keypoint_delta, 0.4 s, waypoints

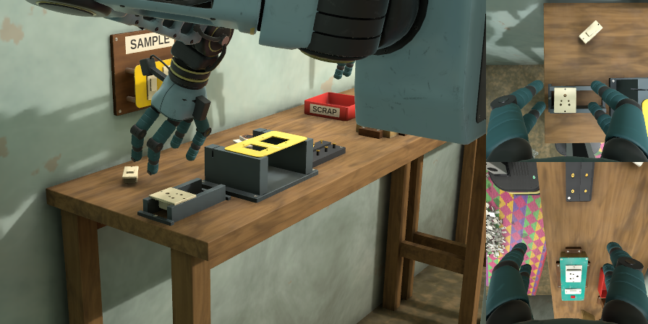R 262 291 1483, 0 100 0, -79 0 61, 112, tips 19 -66 131, 19 66 131, -19 66 131, -19 -66 131. L -121 340 1102, -29 93 24, 63 0 78, 68, tips 19 42 131, 19 -42 131, -19 -42 131, -19 42 131. Base. Camera 434, 0 31 95, 100 0 0

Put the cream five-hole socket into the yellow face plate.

R500500500i500500500m500500500r500500500 L498555497502501502497500495t500500500i500500500m500500500r500500500 B500500500
